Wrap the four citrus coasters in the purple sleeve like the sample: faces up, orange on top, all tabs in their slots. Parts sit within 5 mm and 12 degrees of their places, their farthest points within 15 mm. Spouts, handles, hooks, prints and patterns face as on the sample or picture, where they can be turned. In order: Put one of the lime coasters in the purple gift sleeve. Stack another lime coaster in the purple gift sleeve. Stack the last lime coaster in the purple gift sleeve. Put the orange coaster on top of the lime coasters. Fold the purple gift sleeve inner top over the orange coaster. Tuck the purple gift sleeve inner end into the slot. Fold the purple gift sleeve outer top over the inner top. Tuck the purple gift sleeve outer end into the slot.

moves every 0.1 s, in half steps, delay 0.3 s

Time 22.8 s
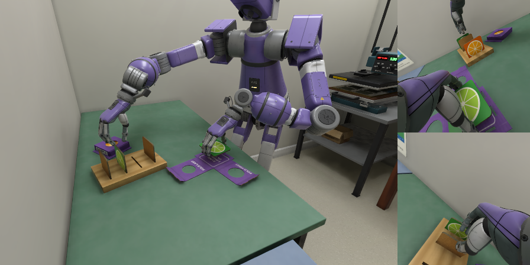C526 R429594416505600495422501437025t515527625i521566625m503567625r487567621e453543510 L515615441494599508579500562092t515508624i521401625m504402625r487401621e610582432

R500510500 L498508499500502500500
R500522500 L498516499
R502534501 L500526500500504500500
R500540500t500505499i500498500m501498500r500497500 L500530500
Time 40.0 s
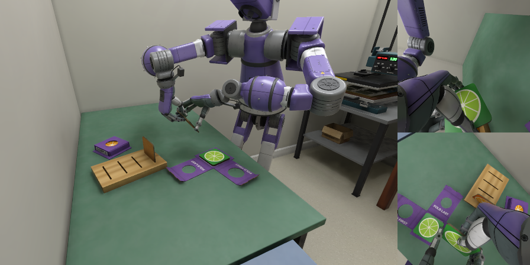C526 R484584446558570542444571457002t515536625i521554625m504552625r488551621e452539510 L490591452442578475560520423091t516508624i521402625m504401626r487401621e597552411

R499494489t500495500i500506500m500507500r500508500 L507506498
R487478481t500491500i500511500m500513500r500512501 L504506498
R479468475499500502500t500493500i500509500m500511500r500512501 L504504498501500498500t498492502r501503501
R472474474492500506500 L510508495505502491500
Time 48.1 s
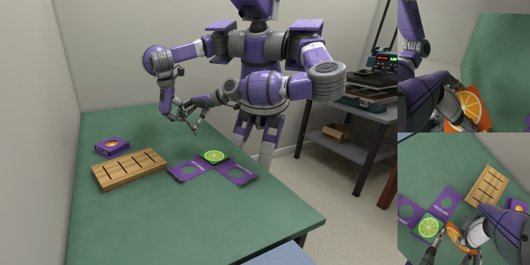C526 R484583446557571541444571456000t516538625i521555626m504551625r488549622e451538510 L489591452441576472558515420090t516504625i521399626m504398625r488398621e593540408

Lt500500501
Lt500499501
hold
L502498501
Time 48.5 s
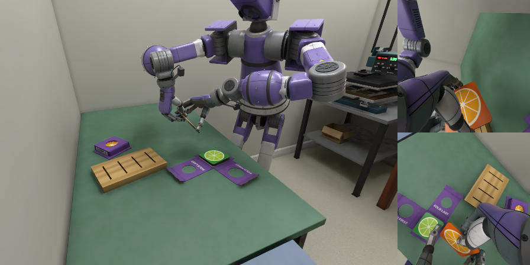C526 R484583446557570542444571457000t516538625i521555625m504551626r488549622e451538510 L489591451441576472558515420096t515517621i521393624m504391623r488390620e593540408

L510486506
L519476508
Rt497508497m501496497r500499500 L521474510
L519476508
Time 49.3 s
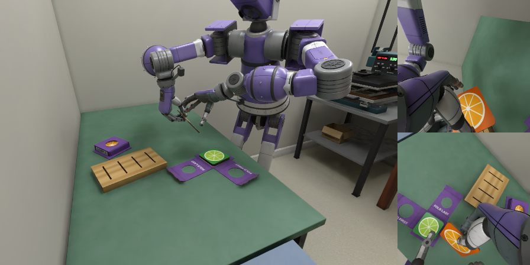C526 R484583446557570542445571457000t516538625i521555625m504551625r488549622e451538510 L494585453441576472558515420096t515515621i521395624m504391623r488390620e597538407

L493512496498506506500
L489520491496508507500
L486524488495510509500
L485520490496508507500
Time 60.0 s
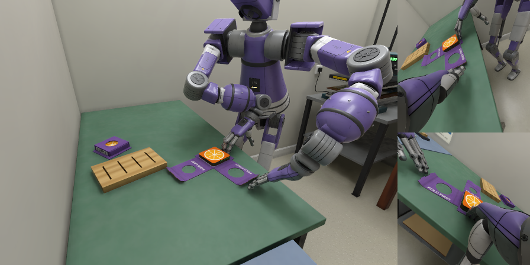C526 R545626457499600500413499450096t515476617i521617618m504618618r487618615e496560472 L566625379515598487574480435029t556396574i527357597m504347602r483355598e619531406

Rm501500503 L488498514
L484494515
L484486515
L484478518
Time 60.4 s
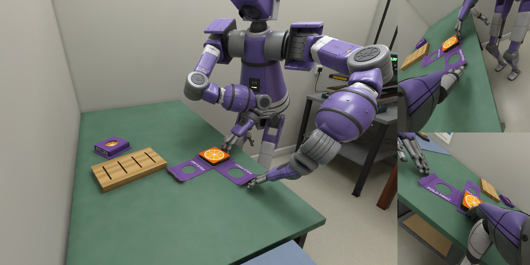C526 R545626457499600500413499450096t515476617i521617618m504617618r487618615e496560472 L565624381515598487574480435029t556396574i527357597m504347602r483355598e619530406

L483468520m500499499e514486502
L478462523e510484501
L475458526500502500500e506478500
L468456531500504500500m500499499
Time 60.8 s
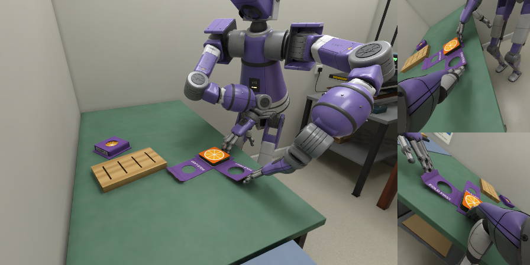C526 R545626457499600499413499450096t515476617i521617618m504618619r487618615e496560472 L562621385515598487574480435029t556396574i527357597m504348603r483355598e621527406

L465456536501506498500
L459454542501506498500
L458456543500506500500
L455460543500506500500
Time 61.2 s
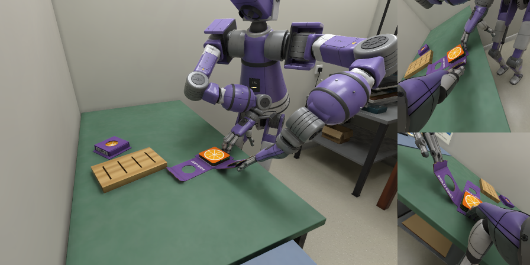C526 R545626457499600499413498450096t515476617i521617618m504618619r487618615e496560472 L555610393515598486572480434029t556396574i527357597m504347602r483355598e621521406

Rm501499501 L453466546500508500500
Rm502499501 L450474549500508500500m501499499
L450484549500508500500
L450494549501508498500m501499498
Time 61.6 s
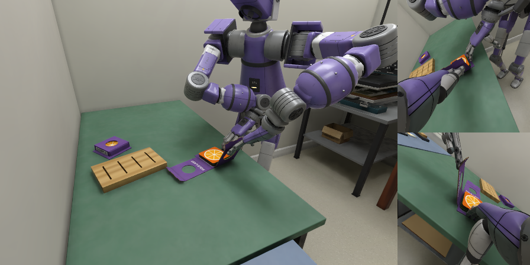C526 R545626457499600499413498450096t515476617i521617618m504618619r487618615e496560472 L546601403514598485568479430029t556396574i527357597m504347602r483355598e616516406

L450506549503506500500
L454516545502506501500m500499498
L458522540500508500500
Rm501499502 L462530536500508500500m499500500
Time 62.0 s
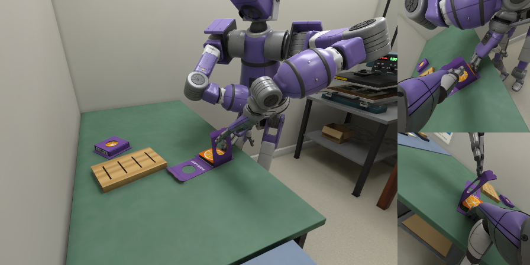C526 R545626457499600500413499451096t515476617i521617618m504617618r487618615e496560472 L535599414514598485564479426029t556396574i527357597m505347602r483355598e606514405

L464538533
L470542527
L475544521m499500501
R497506500m501499503 L481540516499502502500m499501501e469518505
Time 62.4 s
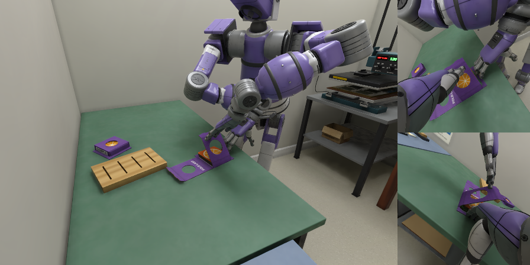C526 R545626457499600500413499451096t515476617i521617618m504617618r487618615e496560472 L526606423513598484561479423029t556396574i527357597m505347601r483355598e595517405

R497498500 L488530508m499500500e478512505
R496484505502500494500 L493520505500500500500
R494468513500500500500e491476489 L497510503
R487456518497500503500m499501498e498450475 L500502500
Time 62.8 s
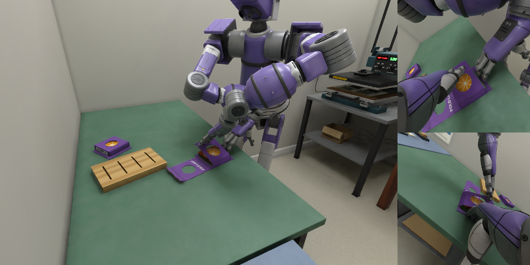C526 R545625457499600500413499450096t515476617i521617618m504617620r487618615e495559472 L522613426513598483560479423029t556396574i527357597m504347603r483355598e589521406

R477456517496500505500e496436471 Lm500499499
R466468513498500506500e486450486
R461486503499500504500e474468499
R462502499e476476503 L500498500
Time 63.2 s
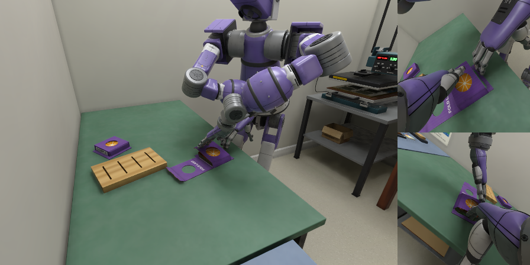C526 R543618460498600498413498450096t515476617i521617618m505617620r487618615e494550468 L522615427513598484560479423029t556396574i527357597m504347602r483355598e588522407

R474518499 L500496500
R488522498 L500488500
R496522499 L500482500
R499516502 L500480500
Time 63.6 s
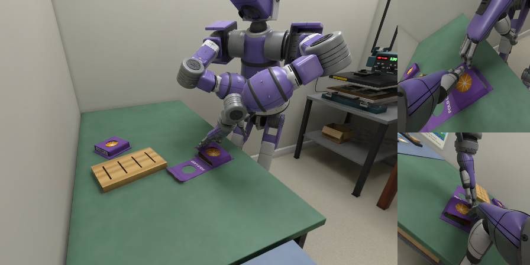C526 R534616461496600497413495450096t515476617i521617618m504618619r487618615e490545468 L522614427513598484560479423029t556396574i527357597m504346602r483355598e588522406

R500512500 L500484500
R500506500m500499500 L500490500
hold
hold
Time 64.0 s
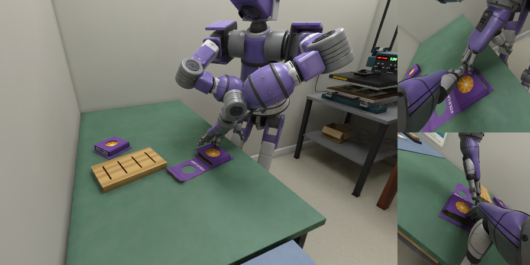C526 R534620461496600497413495450096t515476617i521617618m504618619r487618615e490547469 L522611427513598484560479423029t556396574i527357597m504346601r483355598e589519406

hold
Lt504502501i499501501m500501501
Lt522520509i498504504m500503503r500501500
Lt529552525i496508507m500508505r501503502
Lt511584537i495509507m500518506r503509505
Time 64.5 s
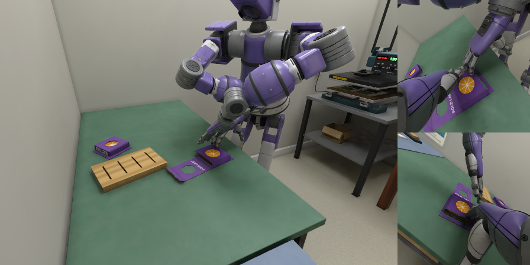C526 R534620461496600497413495450096t515476617i521617618m504618619r487618615e490547469 L522610427513598484560479423030t558397575i527357597m504347602r483355598e589519406

Lt469602533i496510506m500519504r504509505
Lt433594511i498506503m500511500r504510504
Lt444557498i499503502
Lt466528490m500502500
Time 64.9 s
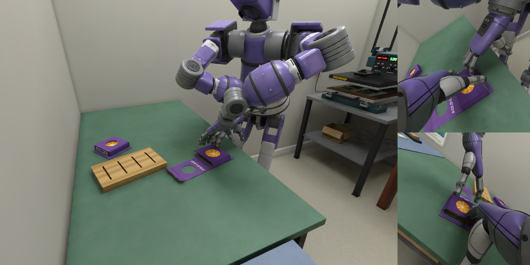C526 R534620461496600497413495450096t515476617i521617618m504618619r487618615e490547469 L522610427513598484560479423096t564491617i521369606m504367609r486365603e589519406

Lt492511492m500502500
Rm499499500 Lt496506494
L495502503502500501500t498497502i500508507m500509507r500508507
L485506511505500504500t497496504i500506505m500506505r500506505
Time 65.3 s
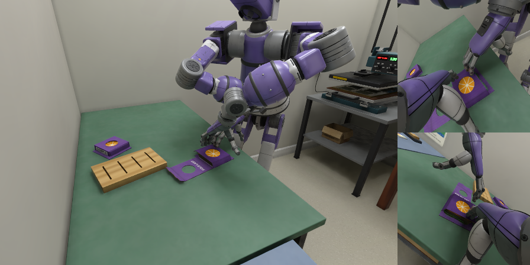C526 R534620461496600497413495450096t515476617i521617618m504618619r487618615e490547469 L522610427513598484560479423096t518533610i521370607m504369608r488369604e589519406

L473512522509500508500i500505504
L458518537514500512500
Rm500499501 L450526544518500513500
L452532541517500514500
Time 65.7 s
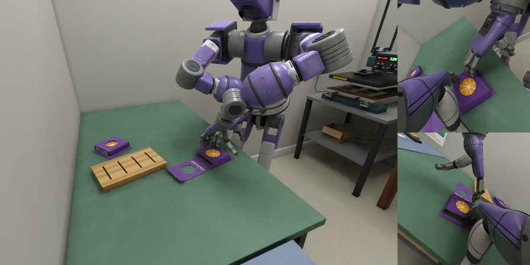C526 R534620461496600497413495450096t515476617i521617618m503617618r487618615e490547469 L517612430509599489561486422096t515531611i521376612m504375613r488375609e588522407

L465534528514500512500
L481536516508500506500
Rm501499500 L495534506505500504500t500496502i500505504m500505503r500504503
L501522498t500492506i500511508m500510508r500510507
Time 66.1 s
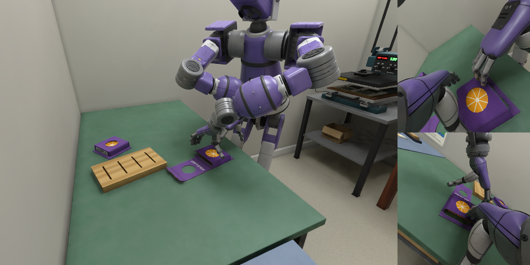C526 R534620461496600497413495450096t515476617i521617618m504617619r487618615e490547469 L508618438501600500562499421096t515531612i521376612m504375613r488375609e584534408

L504514495502500501500t500489507i500513509m500512509r500511508
L504506495500500503500i500512507m500512507r500511508
Rm500501500 L505502494502500501500t500494503i500502501m500506504r500504503
R501500498 L505500494502500501500t500499501i500504502m500502500r500506503
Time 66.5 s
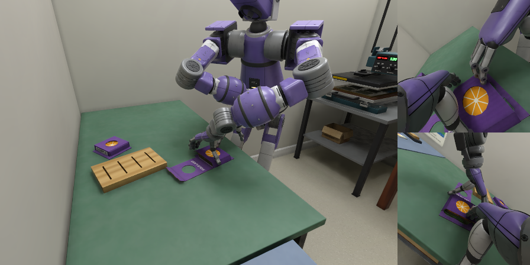C526 R534620461496600497413495451096t515476617i521617618m504616619r487618615e490547469 L508623439499600502561502421096t515524617i521384619m504384620r488383615e584539410

L505500494t500502498i500504501r500505503
R501500498 L504500495t500499499i500510504m500506501r500507502
R501500498 L504500495502500501500t500494502i500510505m500509504r500509501
R503500497 L502500494t500491503i500507503
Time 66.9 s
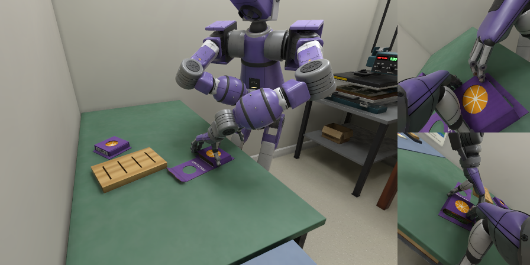C526 R534620461496600498413495451096t515476617i521617618m504617619r487618615e490547469 L509624438498600503562503421096t515522618i521389621m504387622r488391620e585540409

R503502497 L504500495t500493503
R503504497 L503502497498500499500
R503504497 L501502498497500497500i500502501
R501506498 L500502500497500497500
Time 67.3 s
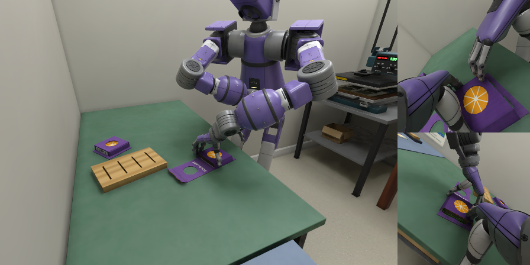C526 R534621460496600497413495451096t515476617i521617618m504617619r487618615e490547469 L509623437497600503561504421096t516519619i521395624m504393625r488399621e587540409

R500506500 L500504500497500497500t499495501
R500504500 L500504500497500497500t499494502i500503501
Lt499491502i500506501m500505500r500502500
R498504499 Li500506502
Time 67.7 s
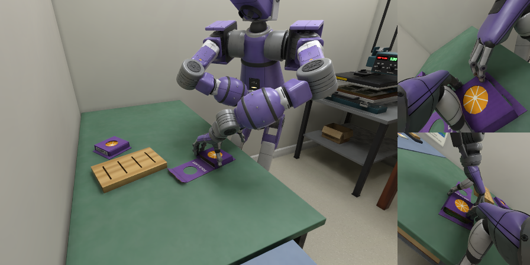C526 R535621460495600497413495451096t515476617i521617618m504618619r487618615e491547469 L510623436499600501562501421096t516518619i521394624m504393625r488400621e586539409

hold
Lt499491502i500508502m500507501
R500504500 Lt500495502i500505502m500504501
Lt500499500i500501500m500501500
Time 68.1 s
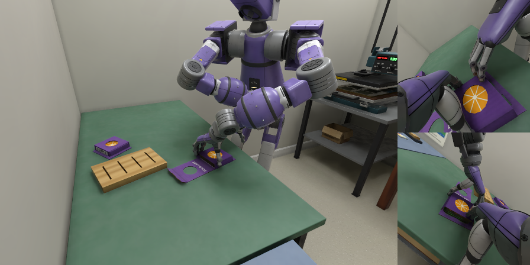C526 R535622460495600497413494451096t515476617i521617618m504618618r487618615e491548468 L510624436500600500562501421096t515517620i521393624m504393625r488401621e585538409

Lt500501499i500499499m500499499r500499500
Lt500502499i500498499m500498499r500498500
Lt499502499i500498499m500498499r500497500
R500504500 Lt502502499i500498499m500498499r500496500
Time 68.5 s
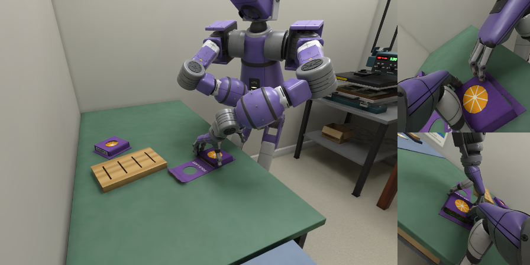C526 R535622460495600497413494451096t515476617i521617618m504618618r487618615e491548468 L510624436500600500562500421096t515518619i521393623m504392624r488401621e585538409

Lt499502498i500497498m500497498
Rm500499501 Lt499501499r500498500
Lt499499500i500498498
Lt501498501i500500499
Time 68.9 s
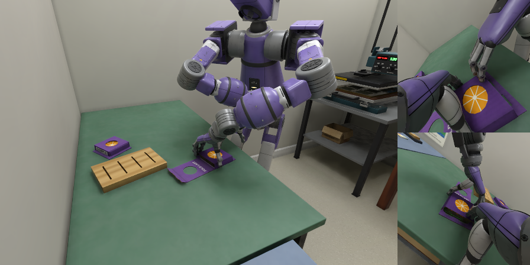C526 R535622460495600497413494451096t515476617i521617618m504618618r487618615e491548468 L510624436500600500562500421096t516521618i521389621m504388622r488397621e585539409

Li500501500
hold
R500506500
hold
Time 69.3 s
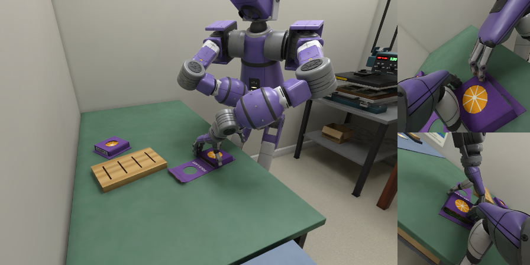C526 R535622460495600497413494451096t515476617i521617618m504618618r487618615e491548468 L510624436500600500562500421096t516520618i521388620m504387621r488397621e585539409

Rm501499501
hold
Li500500501m500501501
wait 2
R500502500 Lt499499500
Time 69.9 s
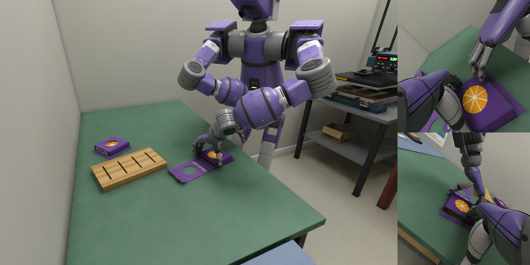C526 R535622460494600497413494451096t515476617i521617618m504618618r487618615e492548468 L510624436500600500562500421096t516520618i521388621m504387622r488397621e585539409

R500500500 L500500500502500501500
R498496499
R500492500m501498501 L501500498502500501500t499502500i500505503r500496500
R500492500m500499500 L501500498503500503500t500495502i500506502m500503500r500498500
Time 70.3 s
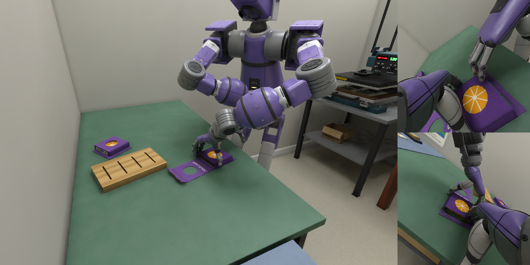C526 R535622460495600497413494451096t515476617i521617618m504618619r487618615e491548468 L510624436499600501561501421096t515519618i521388621m504387622r488397621e586539409

R500494500m500501500 L501500498
L501500496502500501500t500493503i500505502m500503501
Li500505502
L500500500502498501500t499497501
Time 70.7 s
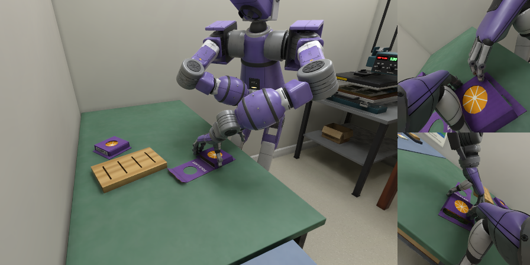C526 R535620460496600497413495451096t515476617i521617618m504616619r487618615e491547468 L510624436498600502561503421096t515518619i521390622m504389622r488394621e587540409

R500498500 L500500500
L500500500502500501500
hold
hold
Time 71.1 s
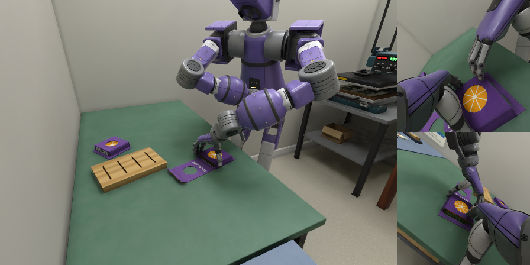C526 R535620460496600498413495451096t515476617i521617618m504618619r487618615e491547468 L510623436497600503562504422096t515517620i521391623m504390623r488395621e588540409

hold
Lt500499500i500502500m500501500
Lt500499500i500499500m500499500
Lt500501499i500499499m500499499r500499500
Lt500502499i500498499m500498499r500498500
Lt499503499m500498498r500497499
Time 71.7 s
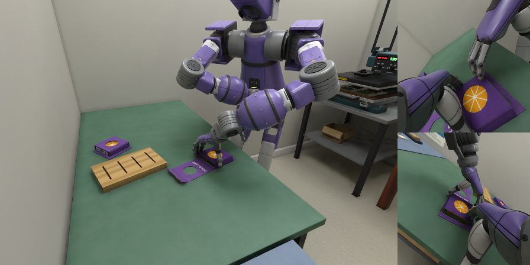C526 R535620460496600497413495451096t515476617i521617618m504618619r487618615e491547468 L510623436497600504562505421096t515517619i521390622m504390623r488395621e588540409

Lt498502499i500498498m500497498r500497499
Lt500501500
Lt501499500
R500502500 Li500499500
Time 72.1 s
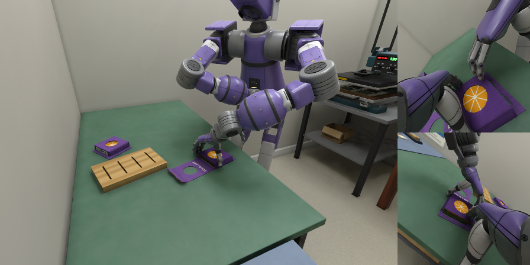C526 R535620460496600497413495451096t515476617i521617618m504618619r487618615e491547468 L510623436497600504562505421096t514520618i521388621m504387621r488392621e588540409

hold
R500502500
R500504500 L501502498502500501500
hold
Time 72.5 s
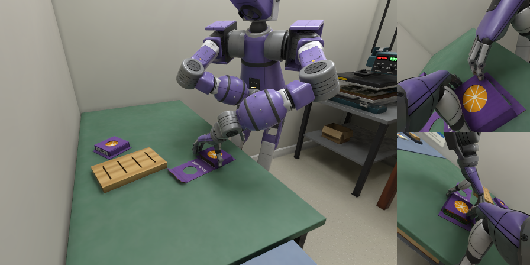C526 R535620460496600497413495451096t515476617i521617618m504618619r487618615e491547468 L510623436497600504562505421096t515519618i522386620m504386620r488391620e588540409

L501502498502500501500
L501500498503500503500t500497503i500502501m500505503r500504501
Lt500491505m500510505
L503502497t500494502i499505502m500501500r499500500
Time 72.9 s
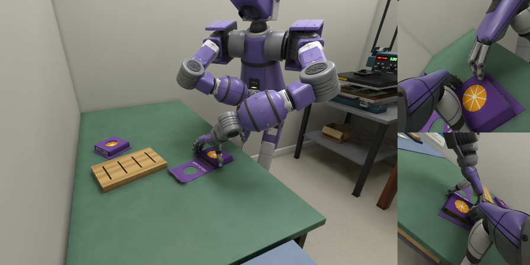C526 R535620460496600497413495451096t515476617i521617618m504618619r487618615e491547468 L510624436496600505562506422096t515519618i521386620m504385620r488391620e588541409

Lt500496500r500498500
L501502498t500494502i500507503m500502500r500501500
hold
L501500498
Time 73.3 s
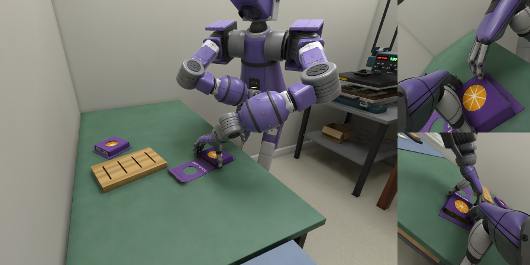C526 R535620460496600497413495451096t515476617i521617618m504618619r487618615e491547468 L511624435495600506562508422096t515516620i521389621m504387621r487392621e589542409

hold
Lt500494502
Lr500501500
hold
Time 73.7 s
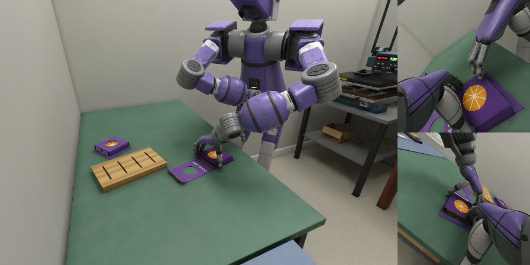C526 R535620460496600497413495451096t515476617i521617618m504618619r487618615e491547468 L511623435495600506562508422096t515516621i521391622m504389623r488395621e590542409

hold
Lt500494502i500506503
L501502498
Lm499502501r500501500
Lt500494501
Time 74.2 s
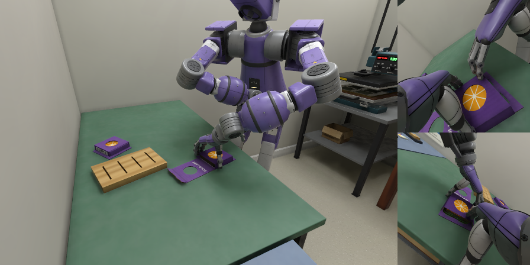C526 R535620460496600497413495451096t515476617i521617618m504618619r487618615e491547468 L511623435495600506562508422096t515515622i521391623m504389623r488395621e590542409

L501504498m500502501
hold
hold
Lt499495501i500507502m500502500
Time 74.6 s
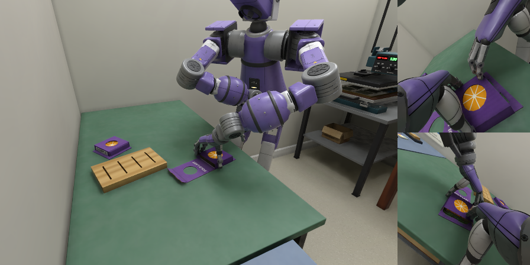C526 R535620460496600497413495451096t515476617i521617618m504618619r487618615e491547468 L511623435495600506562508422096t515513622i521391623m504390623r488396621e590542409

Lt499494502m500503501
Lt499492502i499508503
Lt499490502m500503501
Lt500488503i500508503
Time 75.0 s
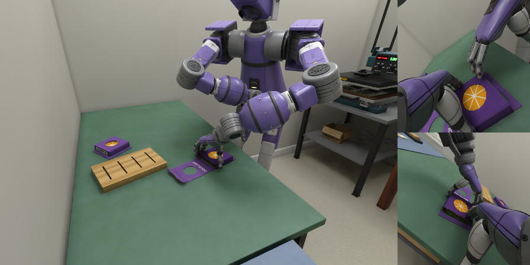C526 R535620460496600497413495451096t515476617i521617618m504618619r487618615e491547468 L511623435495600506562508422096t515514622i521392623m504391623r488396621e590542409

Li500510503m500504500
Lt500493502i500507503m500503501
Lt500498500i500501500m500501500
L497504503t500500499i500499500m500499500r500499500
Lt500501499i500498499m500498499r500498500
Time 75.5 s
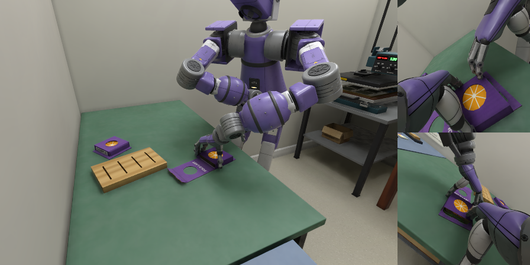C526 R535620460496600497413495451096t515476617i521617618m504618619r487618615e491547468 L511623434495600506562508422096t515513622i521392623m504391623r488396621e590542409

L496504505t500502499i500498499m500497499r500497500
L496504505498500499500t500502499i500497498m500497498r500497500
L498504506497500497500t500506497i500491494m500493495r500491496
L499504504497500497500t504509495i500492494m500493495r500490494
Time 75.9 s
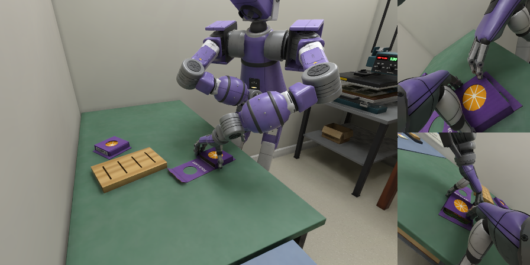C526 R535620460496600498413495451096t515476617i521617618m504618619r487618615e491547468 L511624435495600506562508422096t515516621i521389622m504388623r488394621e590542409

L499504502497500497500t500501500i500506503m500504503r500503501
L498502499497500497500t499501499i500509505m500511506r500504503
L498502499497500497500t497500500i500512507m500509506r500503503
Lt499497500i500499498m500497497r500498499
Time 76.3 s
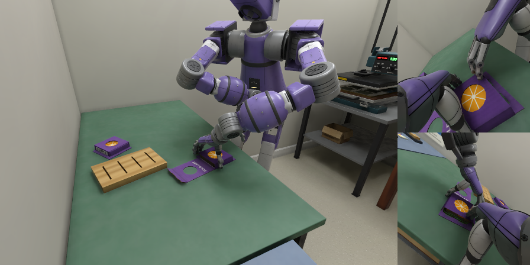C526 R535620460496600498413495451096t515476617i521617618m504618619r487618615e491547468 L510624436497600504562505422096t517523617i521382617m504382618r488386617e588541409

Lt500494502i499498498m500496496
L501502498t500493503i499501499m500500499r500500499
Lt500493503i500506502r500504502
Li500508503
